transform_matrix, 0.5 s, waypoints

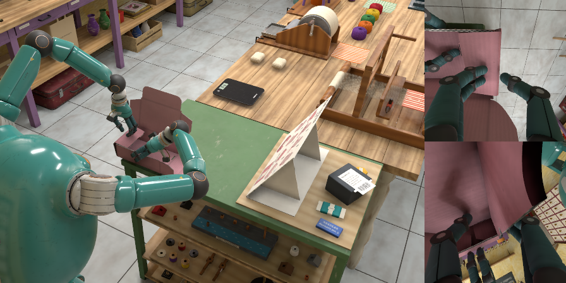R 444 4 889, -36 66 -66, -92 -14 37, 41, tips 0 -51 149, 12 5 145, -12 10 146. L 502 115 935, 6 0 -100, -7 100 0, 23, tips 0 17 142, 12 -21 146, -12 -25 148. Base. Camera -493 -967 2057, 65 42 -63, 56 -83 2
right matrix: -0.153 -0.920 -0.361 0.444 -0.740 -0.136 0.659 0.004 -0.655 0.368 -0.660 0.889; gripper: 0.041; thumb: 0.000 -0.051 0.149; index: 0.012 0.005 0.145; middle: -0.012 0.010 0.146
left matrix: -0.996 -0.069 0.064 0.502 -0.069 0.998 0.003 0.115 -0.064 -0.001 -0.998 0.935; gripper: 0.023; thumb: 0.000 0.017 0.142; index: 0.012 -0.021 0.146; middle: -0.012 -0.025 0.148
base: 0.000 0.000 0.000

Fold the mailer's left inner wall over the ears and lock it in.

right matrix: -0.198 -0.898 -0.394 0.444 -0.764 -0.110 0.636 0.000 -0.614 0.426 -0.664 0.873; gripper: 0.043; thumb: 0.000 -0.059 0.147; index: 0.012 -0.001 0.142; middle: -0.012 0.002 0.142
left matrix: -0.990 -0.040 0.136 0.517 -0.039 0.999 0.010 0.115 -0.136 0.005 -0.991 0.937; gripper: 0.052; thumb: 0.000 0.034 0.145; index: 0.012 -0.036 0.147; middle: -0.012 -0.034 0.146
